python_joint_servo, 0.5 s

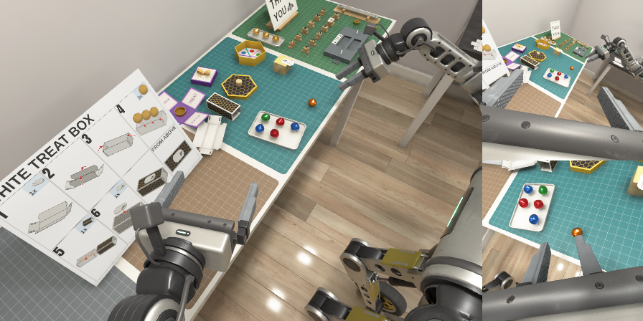R joints 41 67 -19 110 -91 74 -8, 486 -288 129, 53 46 -71, 64 -77 -3, 37. L joints 51 73 -10 100 -47 72 -28, 430 281 326, 42 -87 -25, -88 -45 10, 110. Torso joints 332. Base. Camera 247 417 721, 38 -41 -83, -75 -66 -2
right.servo_j([0.717, 1.172, -0.338, 1.922, -1.581, 1.292, -0.147])
right.gripper.move(0.037)
left.servo_j([0.898, 1.267, -0.182, 1.739, -0.825, 1.258, -0.493])
left.gripper.move(0.110)
torso.move(0.332)
base.move(0.000, 0.000, 0.000)

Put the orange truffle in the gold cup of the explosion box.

right.servo_j([0.799, 1.059, -0.504, 1.837, -1.809, 1.365, -0.042])
right.gripper.move(0.038)
left.servo_j([0.899, 1.266, -0.183, 1.737, -0.825, 1.259, -0.493])
